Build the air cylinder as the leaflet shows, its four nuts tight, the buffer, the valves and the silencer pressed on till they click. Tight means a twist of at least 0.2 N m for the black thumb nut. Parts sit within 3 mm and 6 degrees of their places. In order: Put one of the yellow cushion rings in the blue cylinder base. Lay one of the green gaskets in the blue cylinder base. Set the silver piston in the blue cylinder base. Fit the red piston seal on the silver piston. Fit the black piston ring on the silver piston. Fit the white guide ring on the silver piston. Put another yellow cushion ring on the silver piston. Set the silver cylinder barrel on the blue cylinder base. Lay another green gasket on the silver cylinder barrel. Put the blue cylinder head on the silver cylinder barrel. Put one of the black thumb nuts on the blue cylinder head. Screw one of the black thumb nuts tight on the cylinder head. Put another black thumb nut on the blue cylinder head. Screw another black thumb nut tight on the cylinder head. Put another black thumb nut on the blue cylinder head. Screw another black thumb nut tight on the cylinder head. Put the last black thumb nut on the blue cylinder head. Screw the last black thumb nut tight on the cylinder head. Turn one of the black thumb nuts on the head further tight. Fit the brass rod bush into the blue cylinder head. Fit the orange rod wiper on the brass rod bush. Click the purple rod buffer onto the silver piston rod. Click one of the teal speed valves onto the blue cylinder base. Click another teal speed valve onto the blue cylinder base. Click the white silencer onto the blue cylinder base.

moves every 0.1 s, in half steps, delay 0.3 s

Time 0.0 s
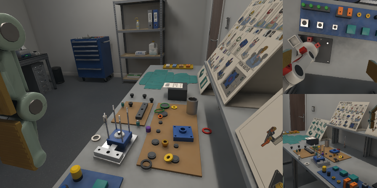C524 R468523250500600500526500597176e395353286

hold
B500500505
B500500518
B500500535
B500500551
B500500563
B500500569
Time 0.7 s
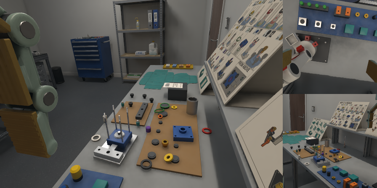C524 R470523254500600500523500597176e396353288

B500500569
B500500563
B500500553
B500500539
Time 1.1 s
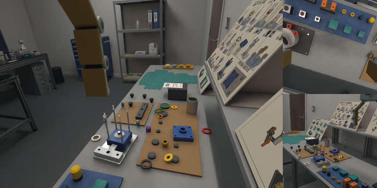C524 R481523284500600500505500600176e401353302

B500500521
hold
hold
hold
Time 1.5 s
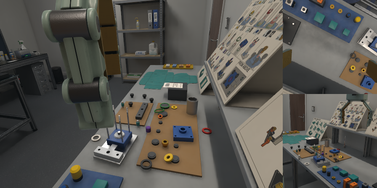C524 R485523308500600499491501600176e403353316

hold
R500500500500500500500
hold
hold
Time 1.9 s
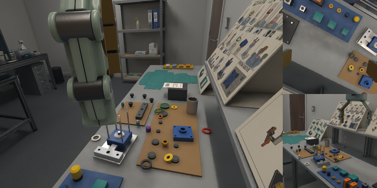C524 R485523308500600500491500600176e403353317

R500498500e492508501
Re486512502
Re481518502
Re481518502
Re479522503
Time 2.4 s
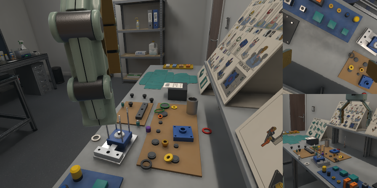C524 R485523308500600500491500600176e403354317

Re477524504
Re477528502
Re475530503
Re475532503
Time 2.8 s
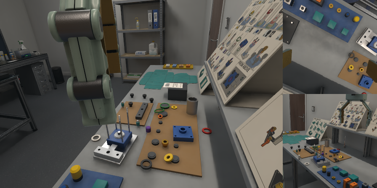C524 R485523308500600500491500600176e399357317

Re475532503
Re477532504
Re479532503
Re479532503
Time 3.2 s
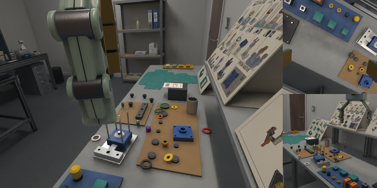C524 R485523308500600500491501600176e393363318

Re481534502
Re481534502
Re484530503
Re487524501
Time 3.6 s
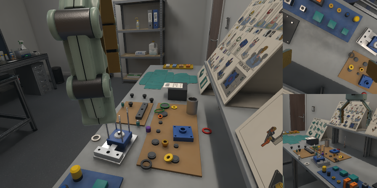C524 R485523308500600500491501600176e388370318

R500502500e492520501
R500504500e496516500
Re498512501
hold
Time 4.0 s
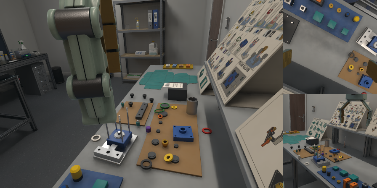C524 R485523308500600500491501600176e384376319

hold
hold
R502486504500502500460
R506476513500502500460
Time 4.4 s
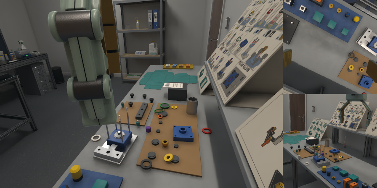C524 R485523308500600500491500600176e383378319

R512484532500504500460
R522508554500506500460
R532532576500506500460
R537546591500506500460
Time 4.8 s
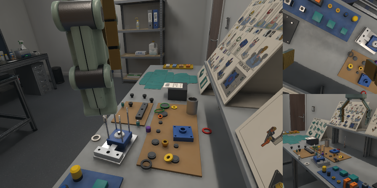C524 R485520309500600500492500600160e383378319

R541554596500506500460
R542554597502508499460
R540554598504508498460
R540556598504508498466
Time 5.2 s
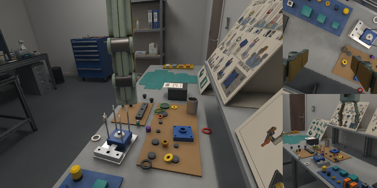C524 R492527326499600498497502600103e389381325

R541554596503506497500
R541554596503506497500
R539554596503506497500
R540554598504506498500
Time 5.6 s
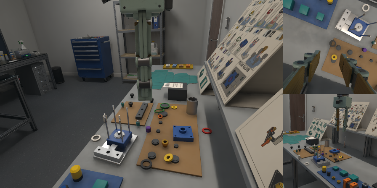C524 R499536343498600498502502600052e402387334

R542552597505508496500
R542554597505508496500
R542554597505506496500
R542554597503506497500
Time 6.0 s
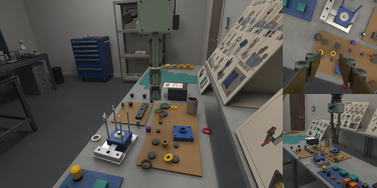C524 R508549366498600498507502600047e413395345

R541554596503508497500
R539554596503508497500
R542554597505506496500
R542554597505506496500
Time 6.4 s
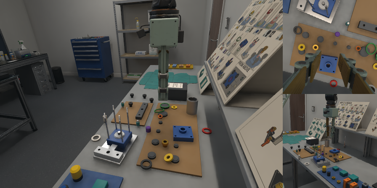C524 R516560386499600498513502599047e424406357

R541554596503508497500
R542556597503508497500
R542554597503506497500
R541554596505506496500
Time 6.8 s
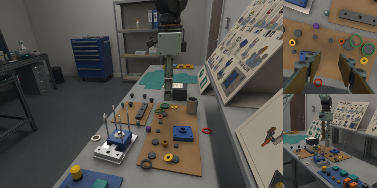C524 R524571406499600498518502598047e433418369

R538552590505506496500
R536546580505506496500
R527534560503504497500
R516522536
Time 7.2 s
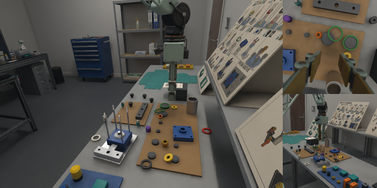C524 R532582426498600498523502597047e442434382

R509510516505502496500
hold
R502498499
hold
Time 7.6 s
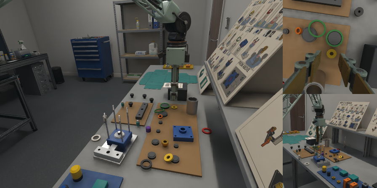C524 R537588438499600498526502597047e446446391

R500502500
R500514500
R501532502
R503554503
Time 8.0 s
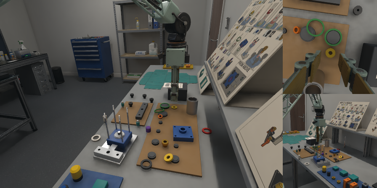C524 R537588438500600500526500597047e446445390

R502562504
R501552502
R500534500
R500514500
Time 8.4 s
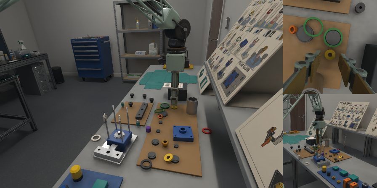C524 R537596438500600500526500597047e448449391

hold
hold
hold
hold
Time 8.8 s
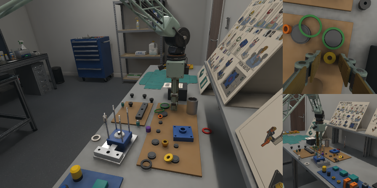C524 R537602438500600500526500597047e450453392

R500500500500500500475
hold
hold
hold
hold
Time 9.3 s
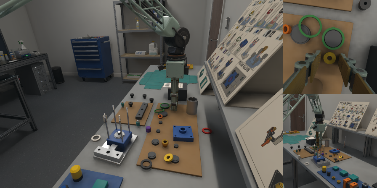C524 R537602438500600500526500597047e450453392

hold
R500492500
R500478500
R500468500
R500468500
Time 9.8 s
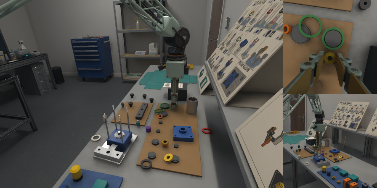C524 R537602438500600500526500597031e450453392

R500478500
hold
hold
hold
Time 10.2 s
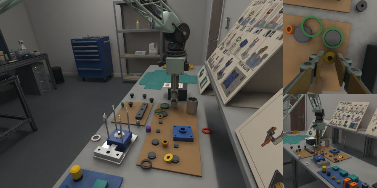C524 R537598438500600500526500597031e448450392

hold
R498482496
R491464491
R472450473500502500500
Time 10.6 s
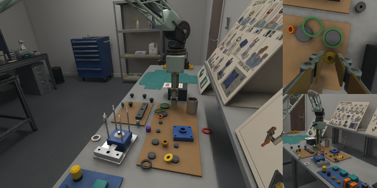C524 R537596438500600500526500597031e448450392

R452452456
R435452439500504500500
R428454432499504503500
R421460428498504505500
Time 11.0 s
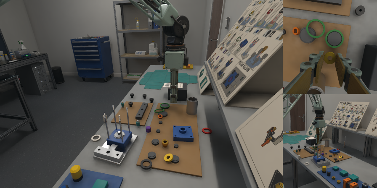C524 R535590436501600500527500596031e445443389

R421460428
R421460428496504506500
R423458427
R423460427
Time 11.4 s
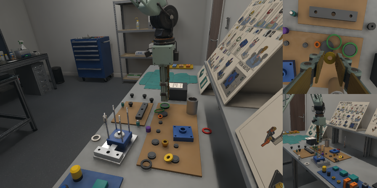C524 R521581422502600501529498596031e434424380

R423460427497502503500
R423460427497504503500
R423460427498504505500
R421460428496504506500
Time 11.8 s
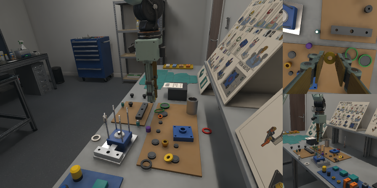C524 R505572407502600501531498595031e423409370

R421460428
R425460431496504506500
R431466435498504505500
R445488446
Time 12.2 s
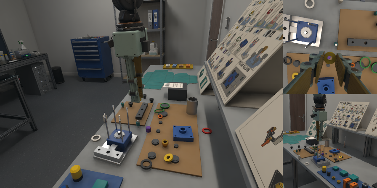C524 R489564392502600501533498594031e409396360

R460510461497502503500
R479526479
R491526491
R499518498
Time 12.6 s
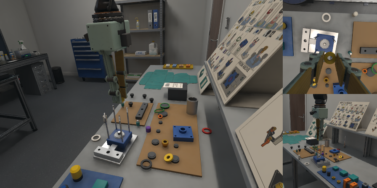C524 R476558380502600501536498593031e397387351

hold
hold
hold
R498514501
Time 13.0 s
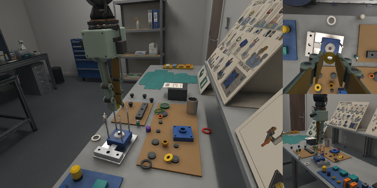C524 R472563376500600500536500593031e399388351

R498530501
R500552500
R500564500
R500572500
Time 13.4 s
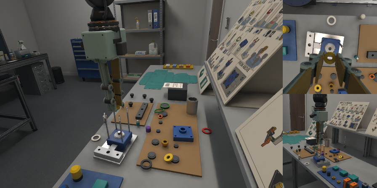C524 R471564376500600500536500593031e400388352

R500572500
R500568500
R500562500
R500548500
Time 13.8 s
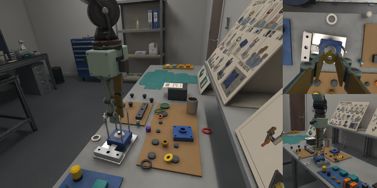C524 R471578376500600500536500593031e408394355

R500534500
R500524500
R500520500
R500512500
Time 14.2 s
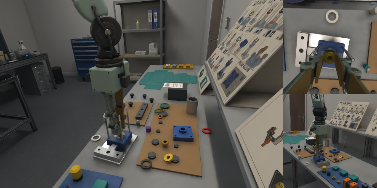C524 R472590376500600500536500593031e417401358

hold
hold
R499504498500502500514
R499504498500502500509
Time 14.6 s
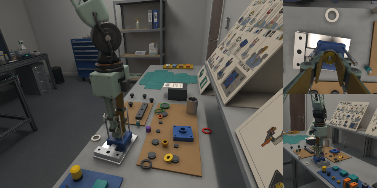C524 R472593376500600500536500593031e420403359

hold
hold
hold
hold
hold
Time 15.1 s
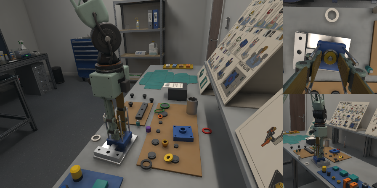C524 R471593376500600500537500593043e420403359

hold
R500480500
R500458500
R500424500
R501404502
R498390501
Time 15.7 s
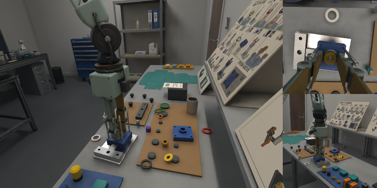C524 R472592376500600500537500593040e419403358

R501392502
R507410506499510503500
R513430514500522504500
R529466535499532503500
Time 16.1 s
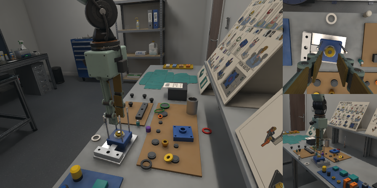C524 R471574376501600500537499593040e406392354

R545496556501538502529
R560518576501542502500
R567526582500546500500
R570530587500546500500
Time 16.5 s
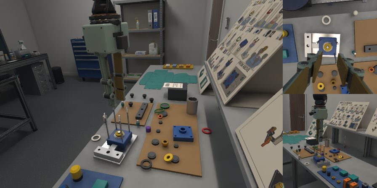C524 R474559379501600500549500587040e398387352

R572530586501546497500
R572530586503546497500
R570528587503548497500
R573528588503548497500
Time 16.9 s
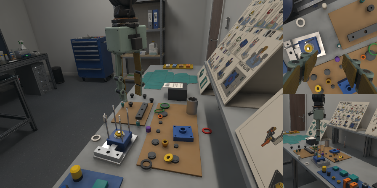C524 R487563395499600499574502567068e409397363

R572530586503546497500
R571530584504546494500
R572530586504546494500
R572530586503546497500
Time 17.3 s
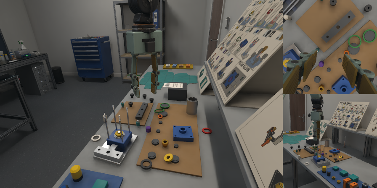C524 R501568413498600498592502538069e421409374

R569532585503546497500
R556542571504544494500
R541550552504540494500
R523546527504530494500
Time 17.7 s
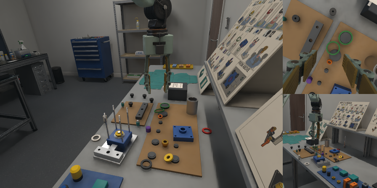C524 R516574430498600498600502506069e431424385

R512536512503518497500
R502518504503508497500
hold
R500500500
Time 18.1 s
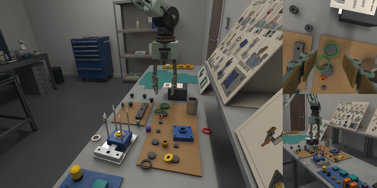C524 R525583441498600498597501477069e438437392

hold
hold
hold
R500516500
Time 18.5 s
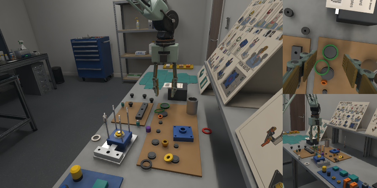C524 R525585442499600499597500474069e439437393

R500536500
R500560500
R500566500
R500556500
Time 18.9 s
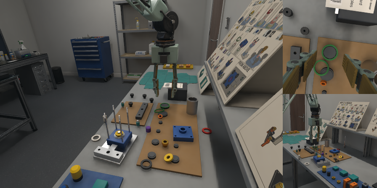C524 R525586442500600500597500474069e439438393

R500536500
R498514501
hold
R500500500
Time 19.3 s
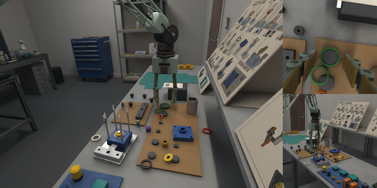C524 R525599442499600499597501474069e443444395

hold
R500502500500500500475
hold
hold
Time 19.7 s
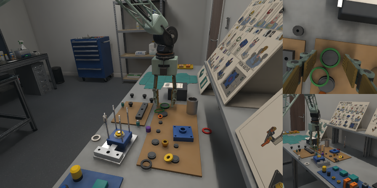C524 R525600442500600500597500474069e443445395

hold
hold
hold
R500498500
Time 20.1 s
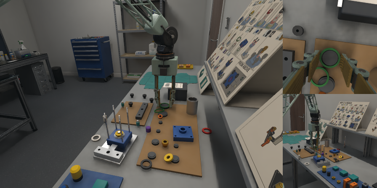C524 R525601442500600500597500474053e443445395

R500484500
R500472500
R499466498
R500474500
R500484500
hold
